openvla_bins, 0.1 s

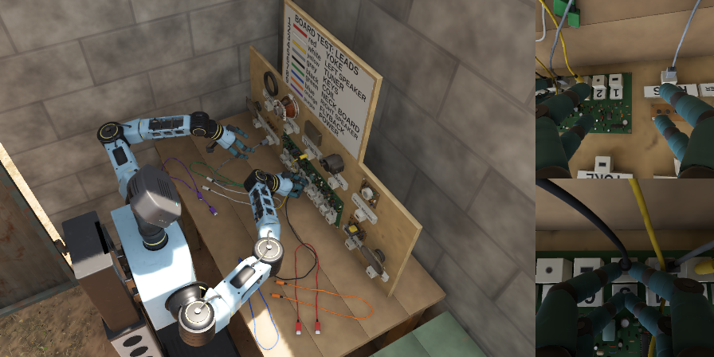R 123 26 1630, 74 6 67, -47 -66 58, 4, tips 18 -10 129, 19 11 130, -19 4 131, -19 -5 131. L -86 -124 1661, 69 30 66, -31 -71 64, 65, tips 19 40 131, 19 -41 131, -19 -41 131, -19 40 131. Base. Camera 1318, 0 -66 -75

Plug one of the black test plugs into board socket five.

127 129 128 128 128 128 0 128 128 128 128 128 128 128 128 128 128 128 128 128 128 128 128 128 128 149 128 128 128 128 128 128 128 128 128 128 128 128 128 128 128
